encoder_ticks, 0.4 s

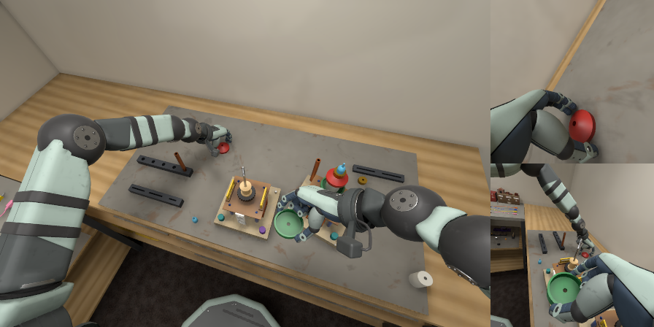R joints 141 57 52 125 27 -31 -36, 378 -91 242, -39 38 -84, 71 71 0, 34, tips 12 8 104, 12 72 106, 5 38 54, -8 35 48. L joints 113 16 19 74 6 -5 -32, 658 199 27, 1 0 -100, -97 26 -1, 60, tips 13 -3 104, 20 -76 105, 5 -75 105, -8 -34 56. Torso joints 680. Base. Camera 219 -87 675, 50 23 -83, 32 -94 -7
3653,2700,2644,3474,2361,1698,1640,34,12,8,104,12,72,106,5,38,54,-8,35,48,3329,2226,2260,2888,2119,1990,1686,60,13,-3,104,20,-76,105,5,-75,105,-8,-34,56,680,0,0,2048

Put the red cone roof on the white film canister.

3653,2699,2644,3473,2361,1698,1640,18,12,15,104,13,64,106,5,38,54,-8,35,48,3319,2225,2260,2879,2116,1990,1685,60,13,-3,105,20,-76,105,5,-75,105,-8,-34,56,680,0,0,2048
